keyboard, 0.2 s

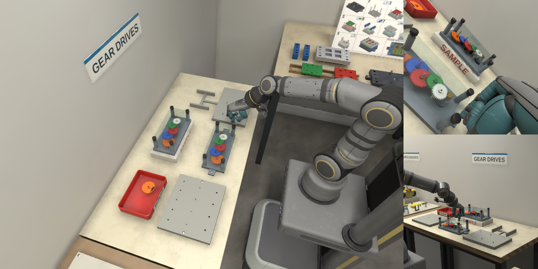R 118 703 676, 0 100 0, -95 0 30, 0, tips 18 37 68, 14 41 105, 5 36 62. Base. Camera 791, -1 75 66, 100 1 0

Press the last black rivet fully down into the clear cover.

> f8
